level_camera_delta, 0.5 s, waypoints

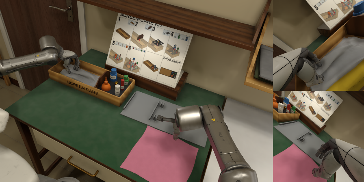R 228 712 584, 0 100 1, 33 -1 94, 40, tips 14 22 134, 26 78 135, 7 79 135, -11 44 71. L -304 770 1046, 1 100 3, -56 3 -83, 28, tips 15 -29 134, 25 -73 135, 7 -72 135, -11 -43 71. Base. Camera 800, 6 65 76, 100 -9 0

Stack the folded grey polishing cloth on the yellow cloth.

R573507462500500500499t500500500i500501500m500500500r500500500 L500504500500500500501t500500500i500500500m500500500r501500500 B500500500
